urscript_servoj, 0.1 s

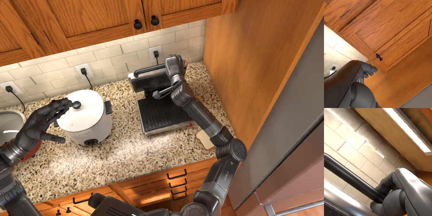R joints 64 44 -40 93 17 -48 42, 683 -301 353, 76 -5 -64, 64 1 77, 3, tips 15 32 124, 21 51 124, 4 49 124, -12 51 122, -27 58 109. L joints 82 36 -14 119 87 -62 109, 322 73 641, -18 -98 8, -98 17 -11, 96, tips 15 12 123, 21 -106 124, 4 -106 125, -13 -107 122, -28 -104 102. Torso joints 381. Camera -79 -167 1232, 52 -5 -85, -23 -97 -9
servoj([1.1144, 0.7730, -0.6980, 1.6203, 0.2979, -0.8413, 0.7268]) # right
rq_move(248) # right
set_thumb([0.015, 0.032, 0.124]) # right
set_index([0.021, 0.051, 0.124]) # right
set_middle([0.004, 0.049, 0.124]) # right
set_ring([-0.012, 0.051, 0.122]) # right
set_little([-0.027, 0.058, 0.109]) # right
servoj([1.4297, 0.6319, -0.2514, 2.0741, 1.5230, -1.0906, 1.9065]) # left
rq_move(0) # left
set_thumb([0.015, 0.012, 0.123]) # left
set_index([0.021, -0.106, 0.124]) # left
set_middle([0.004, -0.106, 0.125]) # left
set_ring([-0.013, -0.107, 0.122]) # left
set_little([-0.028, -0.104, 0.102]) # left
set_torso([0.381])

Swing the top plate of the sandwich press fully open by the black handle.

servoj([1.2335, 0.6437, -0.7457, 1.3483, 0.2846, -0.7216, 0.6672]) # right
rq_move(255) # right
set_thumb([0.015, 0.042, 0.121]) # right
set_index([0.020, 0.048, 0.123]) # right
set_ring([-0.012, 0.050, 0.121]) # right
set_little([-0.027, 0.057, 0.109]) # right
servoj([1.4351, 0.6315, -0.2512, 2.0717, 1.5247, -1.0926, 1.9076]) # left
set_torso([0.380])
